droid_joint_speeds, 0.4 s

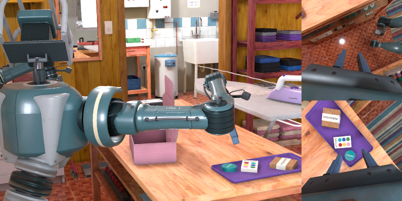R joints 121 88 -111 105 -106 101 -88, 381 -537 130, 6 -32 -95, -98 -20 1, 61. L joints 94 49 -74 89 103 -99 -45, 498 229 183, 1 -25 -97, -100 -4 0, 35. Torso joints 271. Base. Camera -1110 -771 577, 92 33 -20, 34 -94 -3

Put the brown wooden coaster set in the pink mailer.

[-0.28, -0.45, -0.16, -1.03, -0.03, -0.43, -0.05, 0.05, 0.00, 0.00, 0.00, 0.00, 0.00, 0.00, 0.00, 0.69, -0.001, 0.000, 0.000, 0.000]
